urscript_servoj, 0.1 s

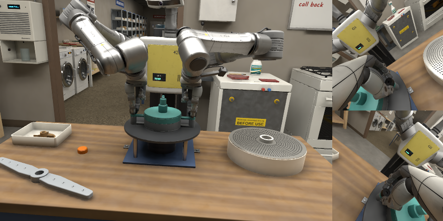R joints 108 40 -115 75 -32 95 36, 551 -99 975, -1 1 -100, -100 -3 1, 18, tips 16 32 133, 27 66 135, 6 66 135, -12 46 60. L joints 92 44 -74 92 135 -104 -107, 552 110 975, 0 1 -100, 100 3 0, 18, tips 16 -33 134, 26 -67 135, 7 -67 135, -11 -47 60. Torso joints 631. Base. Camera 1382 57 1245, -95 -5 -31, -6 100 4
servoj([1.8878, 0.7016, -2.0144, 1.3129, -0.5669, 1.6562, 0.6316]) # right
rq_move(211) # right
set_thumb([0.016, 0.032, 0.133]) # right
set_index([0.027, 0.066, 0.135]) # right
set_middle([0.006, 0.066, 0.135]) # right
set_ring([-0.012, 0.046, 0.060]) # right
servoj([1.6123, 0.7717, -1.2913, 1.6012, 2.3521, -1.8174, -1.8636]) # left
rq_move(211) # left
set_thumb([0.016, -0.033, 0.134]) # left
set_index([0.026, -0.067, 0.135]) # left
set_middle([0.007, -0.067, 0.135]) # left
set_ring([-0.011, -0.047, 0.060]) # left
set_torso([0.631])
set_base([0.000, 0.000, 0.0000])

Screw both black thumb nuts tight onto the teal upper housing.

servoj([1.8880, 0.6999, -2.0140, 1.3111, -0.5685, 1.6588, 0.6270]) # right
rq_move(244) # right
set_thumb([0.016, 0.034, 0.133]) # right
set_index([0.026, 0.065, 0.135]) # right
set_middle([0.006, 0.065, 0.135]) # right
servoj([1.6113, 0.7731, -1.2911, 1.5972, 2.3533, -1.8167, -1.8604]) # left
rq_move(244) # left
set_thumb([0.016, -0.035, 0.133]) # left
set_index([0.025, -0.066, 0.135]) # left
set_middle([0.007, -0.066, 0.135]) # left
set_ring([-0.011, -0.046, 0.061]) # left
set_base([0.000, 0.000, 0.0007])
